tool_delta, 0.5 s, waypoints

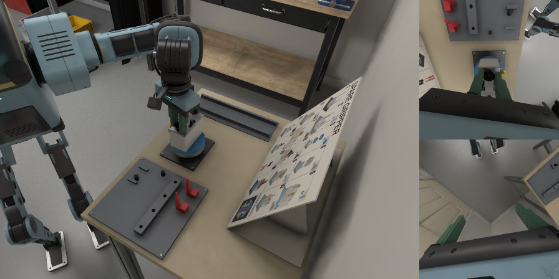R -497 368 273, 0 100 0, 88 0 47, 110. L -67 562 569, -1 100 0, -73 0 69, 24. Base. Camera 1554, 2 74 68, 100 -3 0

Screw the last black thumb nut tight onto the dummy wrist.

R500500500 L500500502500500636490 B500500500
